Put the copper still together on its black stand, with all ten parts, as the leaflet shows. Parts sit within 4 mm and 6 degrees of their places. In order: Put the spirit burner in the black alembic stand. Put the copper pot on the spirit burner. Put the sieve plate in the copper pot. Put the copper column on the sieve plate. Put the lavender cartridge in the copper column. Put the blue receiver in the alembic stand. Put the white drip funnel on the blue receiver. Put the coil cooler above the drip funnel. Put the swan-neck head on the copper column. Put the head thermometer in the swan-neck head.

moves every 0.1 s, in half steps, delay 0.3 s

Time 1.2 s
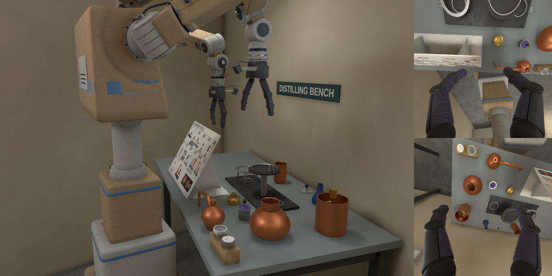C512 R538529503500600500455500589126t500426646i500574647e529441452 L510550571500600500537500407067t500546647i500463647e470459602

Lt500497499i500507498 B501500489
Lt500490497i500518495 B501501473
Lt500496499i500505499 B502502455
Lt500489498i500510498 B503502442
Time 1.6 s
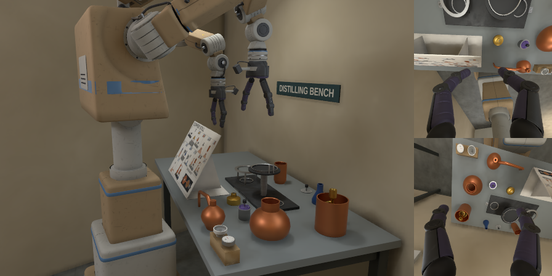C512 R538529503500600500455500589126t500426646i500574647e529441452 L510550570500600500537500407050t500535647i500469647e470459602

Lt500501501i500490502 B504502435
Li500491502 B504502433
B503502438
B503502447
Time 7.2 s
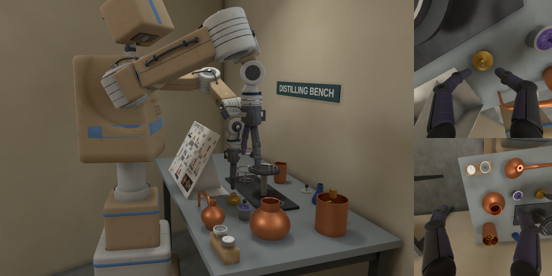C512 R530559471500600500486500599126t500426646i500574647e510481424 L525609554500600500485500401044t500531646i500470647e500509592

L498522501
L498532501t500496500i500505500
L498538501500500500500t500496500i500505500
L499534503t500496500i500505500
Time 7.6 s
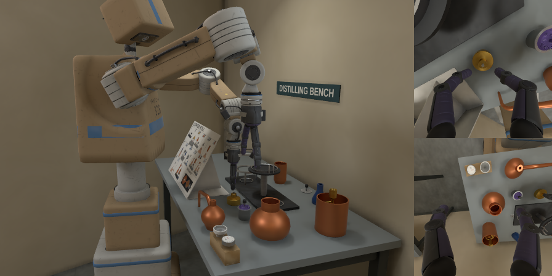C512 R530559471500600500486500599126t500426646i500574647e510481424 L525610553500600500485500401040t500529646i500472647e500509592

L497526504t500496500i500505500
L496512502t500496500i500505500
Lt500496500i500505500
Lt500496500i500505500
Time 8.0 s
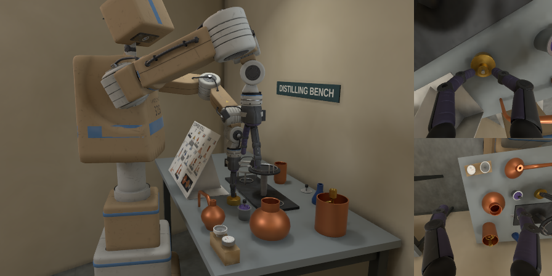C512 R530559471500600500486500599126t500426646i500574647e510481424 L525618554500600500485500401029t500524646i500478647e500515590

Lt500496500i500505500
Lt500496501i500502500
Lt500499500i500504499
Lt500496498i500509496
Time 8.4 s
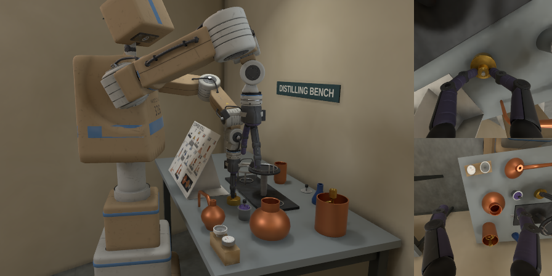C512 R530559471500600500486500599126t500426646i500574647e510481424 L525619554500600500485500401019t500519646i500483647e500516589

Lt500492496i500515494
L498496501t500491496
L498482501t500490497i500514495
L498464501t500491497
L499434503500498500500
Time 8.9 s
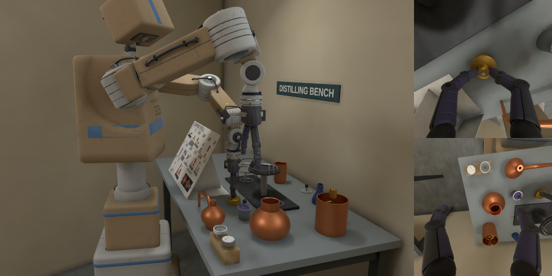C512 R530559471500600500486500599126t500426646i500574647e510481424 L525619554500600500485500401017t500518646i500485646e500516589

L501408506500494500500
L504392514500492500500
L507390523501490502500
L513394538501490502500
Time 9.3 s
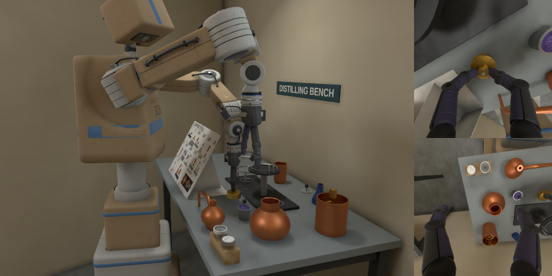C512 R530559471500600500486500599126t500426646i500574647e510481424 L525610554500600500486500401016t500518646i500485646e500511591

L520402552501488502500
L528420573500488500500
L532446587500488500500
L534474601501488502500
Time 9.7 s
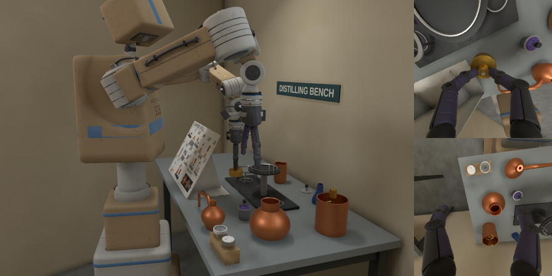C512 R530559471500600500486500599126t500426646i500574647e510481424 L528588559500600500493500400016t500518646i500485646e499497598

L533498604501488502500
L534516605500488500500
L532530606500488500500
L528542602502488499500
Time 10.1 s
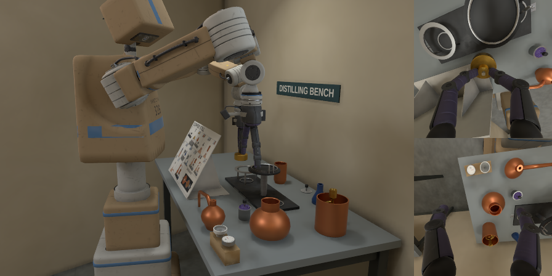C512 R530559472500600500486500599126t500426646i500574647e510481424 L535579578499600500502500400016t500518646i500485646e495489608

L525548596501490497500
L520550585501492497500
L515550570502494499500
L509544542502496499500
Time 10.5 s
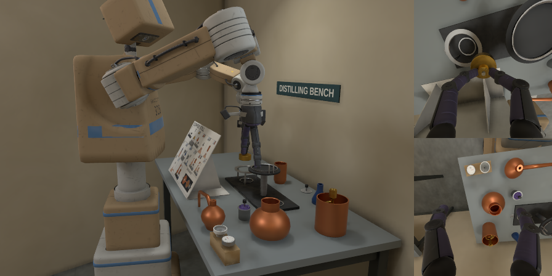C512 R530559472500600500486500599126t500426646i500574647e510481424 L541587599499600500510500401016t500518646i500485646e494494616

L503542521
L498546505
L498552501
L496542500
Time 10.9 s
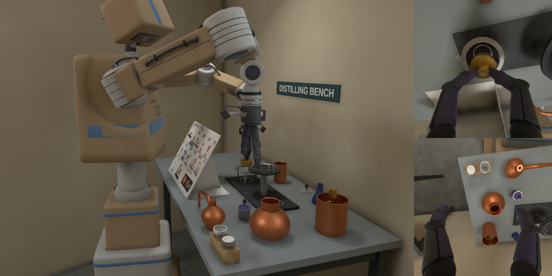C512 R530559472500600500486500599126t500426646i500574647e510481424 L545597612499600500514500401016t500518646i500485646e495502617

L497528499
L496514497
L496506497
L496502500
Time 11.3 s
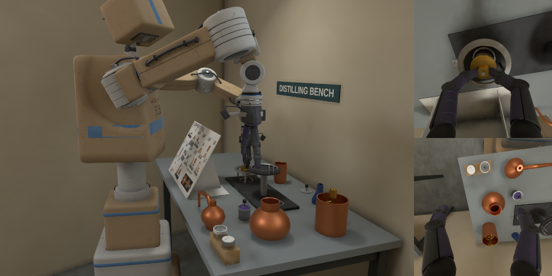C512 R530559472500600500486500599126t500426646i500574647e510481424 L545607612499600500514500401016t500518646i500485646e495509615

hold
L496498500
hold
hold
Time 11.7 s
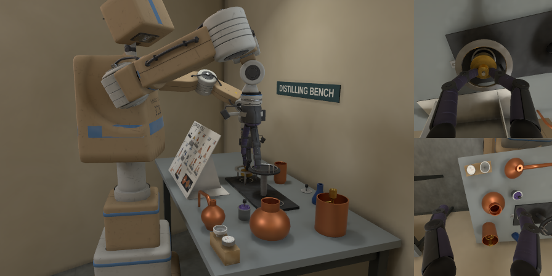C512 R530559472500600500486500599126t500426646i500574647e510481424 L545609612500600500514500401016t500518646i500485646e496511615

hold
hold
L495496498
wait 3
L496498500
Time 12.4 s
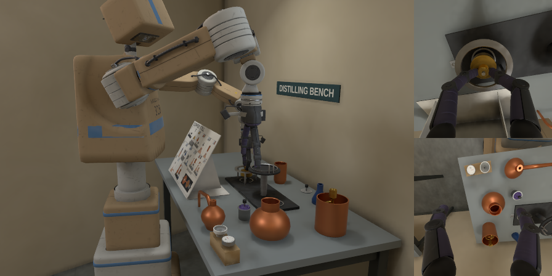C512 R530559472500600500486500599126t500426646i500574647e510481424 L545609612500600500514500401016t500518646i500485646e496511615

L495504498500498500500
L496508497
L497508499
L496506500499500498500
L496506500
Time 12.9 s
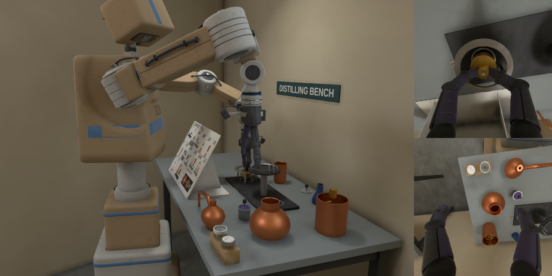C512 R530559472500600500486500599126t500426646i500574647e510481424 L544610612499600500515500401016t500518646i500485646e496512615

L496506500
L497508499
L496508500
L496508500
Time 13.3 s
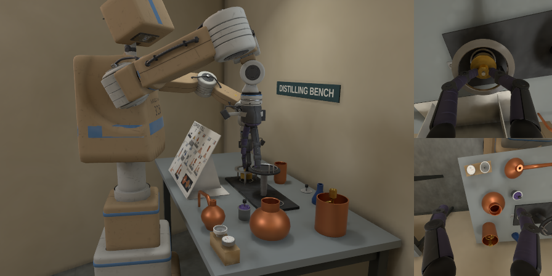C512 R530559472500600500486500599126t500426646i500574647e510481424 L545612612500600500515500401016t500518646i500485646e496513615

L496506500
L496506500
L496508500
L497508499
